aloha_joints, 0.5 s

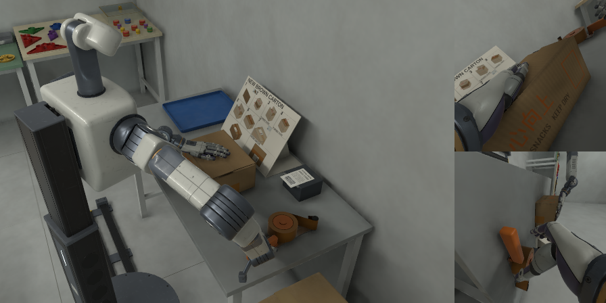R joints 47 96 -108 104 25 34 -36, 341 -433 69, 75 1 -67, -2 100 0, 96, tips 15 -12 123, 21 104 125, 4 106 125, -13 107 121, -27 101 104. L joints 8 24 -38 106 41 -34 -16, 475 -3 67, 26 -37 -89, -59 67 -45, 28, tips 50 -106 74, 27 -143 97, 4 -153 102, -18 -145 97, -40 -123 85. Torso joints 744. Base. Camera -411 -1052 1154, 56 58 -59, 73 -69 0
[0.139, 0.423, -0.665, 1.849, 0.712, -0.594, -0.275, 0.29, 0.050, -0.106, 0.074, 0.027, -0.143, 0.097, 0.004, -0.153, 0.102, -0.018, -0.145, 0.097, -0.040, -0.123, 0.085, 0.817, 1.670, -1.889, 1.810, 0.443, 0.589, -0.622, 1.00, 0.015, -0.012, 0.123, 0.021, 0.104, 0.125, 0.004, 0.106, 0.125, -0.013, 0.107, 0.121, -0.027, 0.101, 0.104, 0.744, 0.000, 0.000, 0.000]

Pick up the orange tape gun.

[0.151, 0.417, -0.674, 1.824, 0.708, -0.644, -0.263, 0.25, 0.049, -0.105, 0.075, 0.027, -0.142, 0.098, 0.004, -0.148, 0.108, -0.016, -0.133, 0.108, -0.039, -0.120, 0.089, 0.852, 1.772, -1.831, 1.898, 0.287, 0.563, -0.443, 1.00, 0.015, -0.012, 0.123, 0.021, 0.106, 0.125, 0.004, 0.106, 0.125, -0.013, 0.107, 0.121, -0.028, 0.104, 0.102, 0.742, 0.000, 0.000, 0.000]
